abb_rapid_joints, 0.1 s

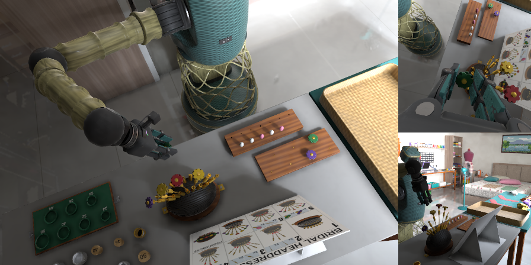R joints 132 63 69 92 -51 -94 -59, 695 -397 294, 0 39 -92, 100 1 0, 33. Torso joints 431. Base. Camera 1040 -317 1001, -44 4 -90, 35 93 -13
MoveAbsJ [131.9,63.4,68.8,92.4,-51.1,-94.5,-58.6], vmax, fine, tool0;
g_MoveTo 32.8;
Set_torso [430.6];
Set_base [0.0,0.0,0.0];

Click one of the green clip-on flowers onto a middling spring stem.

MoveAbsJ [130.4,63.0,69.0,84.8,-50.6,-96.6,-64.2], vmax, fine, tool0;
g_MoveTo 0.3;
